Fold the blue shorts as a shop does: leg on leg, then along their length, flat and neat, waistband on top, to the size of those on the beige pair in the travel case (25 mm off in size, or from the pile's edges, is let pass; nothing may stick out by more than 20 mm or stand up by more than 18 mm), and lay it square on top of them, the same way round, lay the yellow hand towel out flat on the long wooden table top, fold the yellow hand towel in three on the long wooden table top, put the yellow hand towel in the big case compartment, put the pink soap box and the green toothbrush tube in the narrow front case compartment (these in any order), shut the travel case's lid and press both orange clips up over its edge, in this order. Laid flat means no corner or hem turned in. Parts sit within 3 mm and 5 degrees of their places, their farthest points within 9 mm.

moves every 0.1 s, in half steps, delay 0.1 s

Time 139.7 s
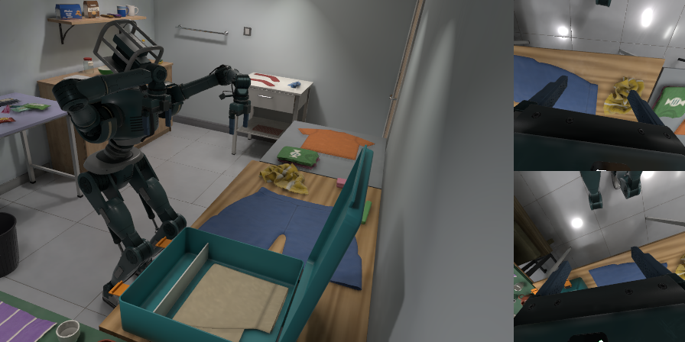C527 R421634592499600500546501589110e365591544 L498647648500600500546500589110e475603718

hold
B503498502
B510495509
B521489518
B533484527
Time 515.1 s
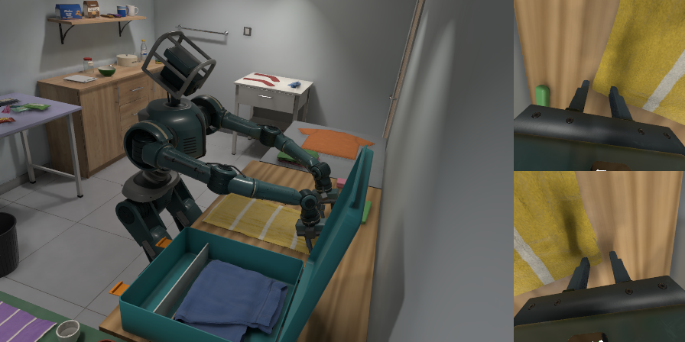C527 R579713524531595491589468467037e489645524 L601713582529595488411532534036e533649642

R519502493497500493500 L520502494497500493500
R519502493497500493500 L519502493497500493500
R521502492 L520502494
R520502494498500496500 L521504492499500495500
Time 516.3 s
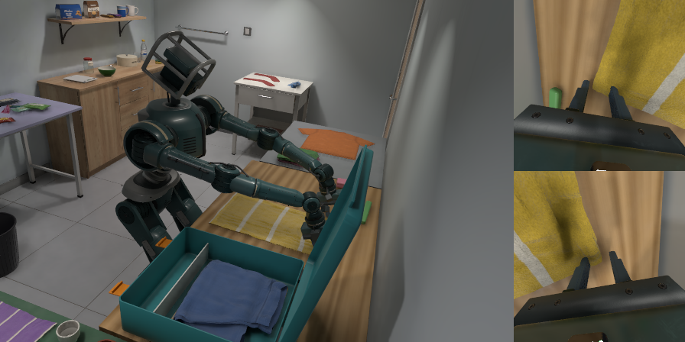C527 R586713521537592488586461468037e492647531 L607712579536592485414539533036e531649636

R488460504502500508500 L486460503502500508500
R484454507504500509500 L485458505504500509500
R483458508504500509497 L482458506504500509497
R481458507504500509500 L480458506504500509500
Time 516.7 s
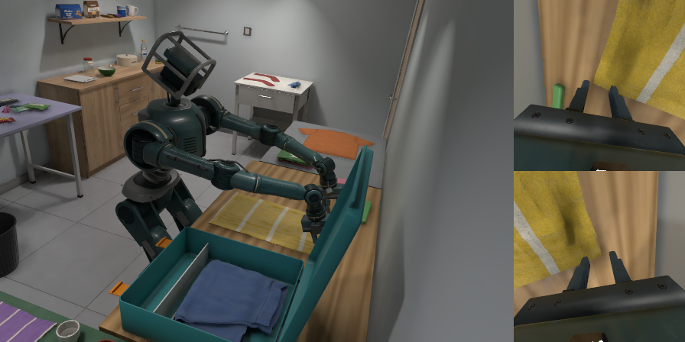C527 R583706522532594490588466467037e491642528 L605705580531594486412534533036e533645638

R480460509504500509500 L480460506504500509500
R482468510505500508500 L481468505502500508500
R487478506503500507500 L486478503503500507500
R493488503 L492490502
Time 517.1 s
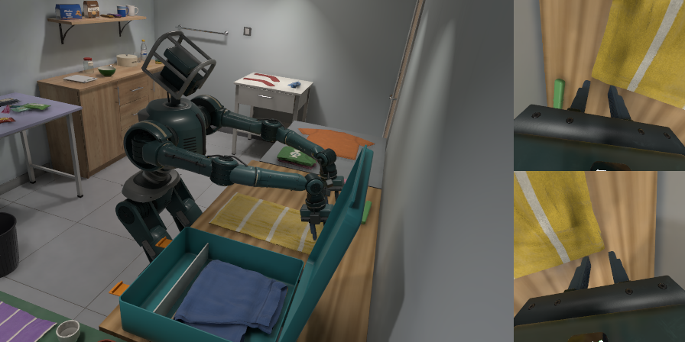C527 R580697524527596492590472466034e490637525 L601697581525596488410528534033e534640641

hold
hold
hold
L500500500
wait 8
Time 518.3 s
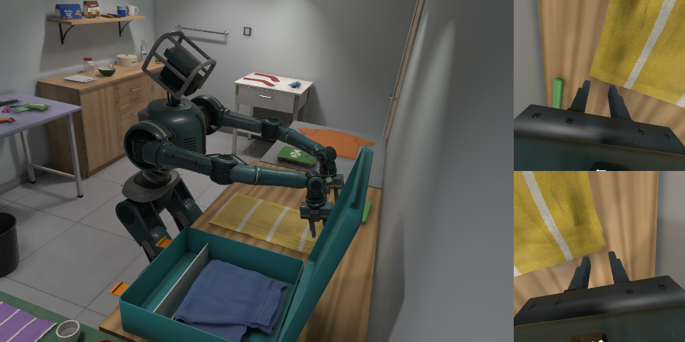C527 R579696524525597493590474466034e490636525 L600695582524597489410526534033e534640641

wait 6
R481496507 L481494507499500502500
R460490515501500503500 L460488515
R434484523502500504500 L434484528500500504500
R417484532504500505497e450462428 L415486532500500507497
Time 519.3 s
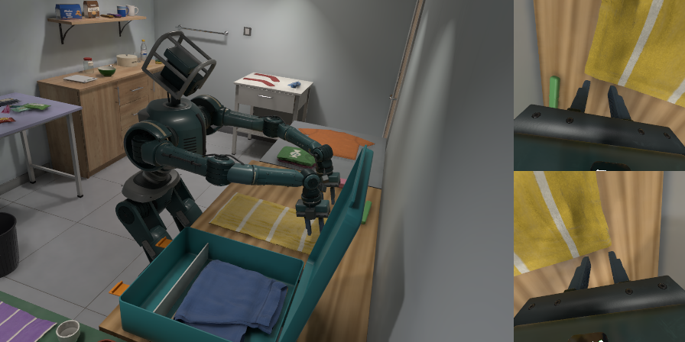C527 R573695527524597493591475466034e488634519 L595694584523597489410525534033e536639647

R408488535504500505500e447462433 L407490537502500508500
R405492536505500508500e453472446 L405492536502500508500
R408496535505500508500e456484452 L405494536500500507500
R408500535503500507500 L405498536500500507500
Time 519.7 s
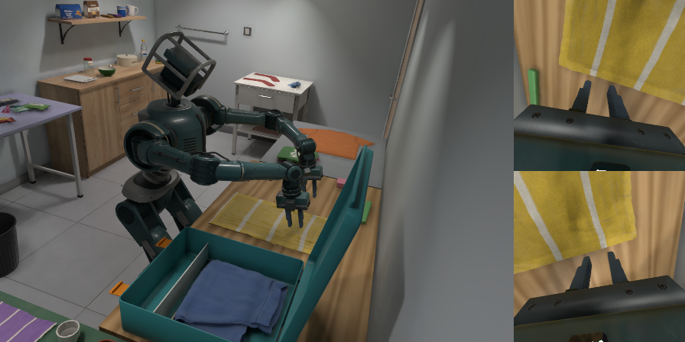C527 R554692534521598496592479466031e477627506 L576692591519598490409521534030e537637665

R408504535503500507500 L407504537502500508500
R408512535503500507500 L408512535504500509500
R411518535503500507500 L408518535502500508500
R411522535502500508500 L406522534502500508500
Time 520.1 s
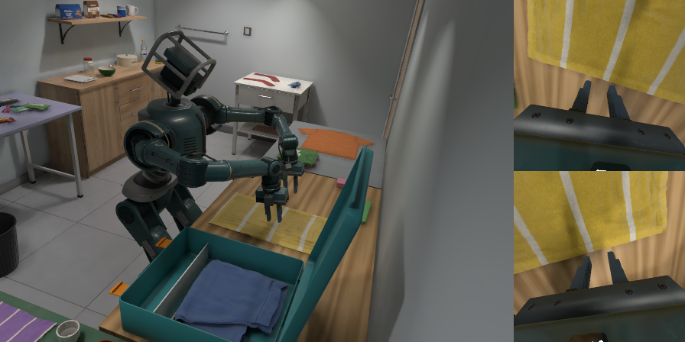C527 R535694542517598498592483465031e469625498 L557693599515599491408517535030e536637676

R410528536502500508500 L406528534502500508500
R414532534503500507500e481504486 L412532533502500508500e491508527
R429530527501500505500 L428528526503500507500
R448522520501500505500 L449522518
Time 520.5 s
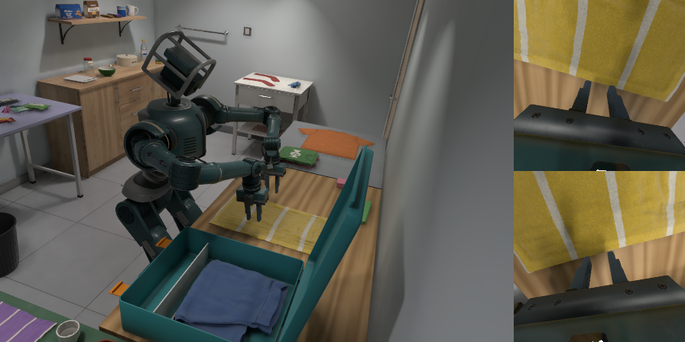C527 R517700549513599499593488465031e464626494 L538699606510599492407512535030e535639684

R472514511 L473514509501500503500
L491506504
hold
hold
B495500500
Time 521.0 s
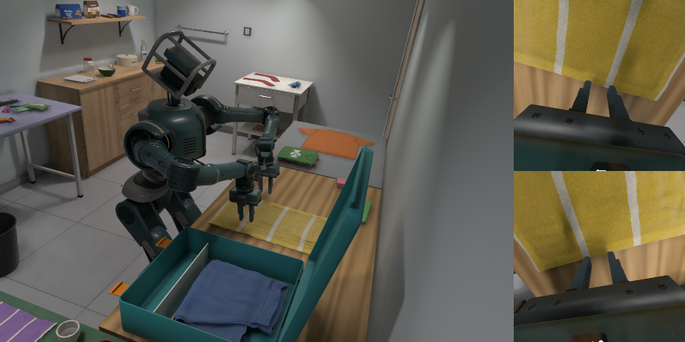C527 R512702551511599499593489465031e463627493 L533701608509599493407511535030e534640686

B484500500
L497498501 B468500501
B454501501
B445501501
